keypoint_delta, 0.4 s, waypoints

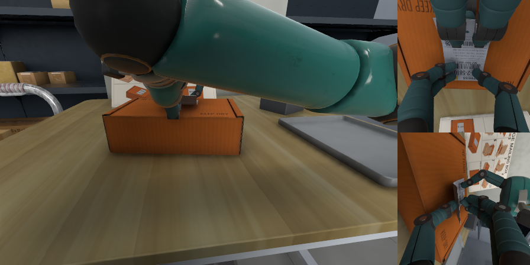R -44 59 366, 1 37 93, 1 -93 37, 19, tips 0 -21 146, 12 15 146, -12 15 147. L -39 80 438, 0 100 0, -100 0 5, 29, tips 0 24 145, 12 -21 145, -12 -22 146. Base. Head -6 22. Camera 177, 0 37 93, 100 0 0

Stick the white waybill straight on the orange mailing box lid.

R500501501501495501500504498t500503500i500500500m500500499 L499516500505500499491500501t500493498i500503500m500505499 B500500500
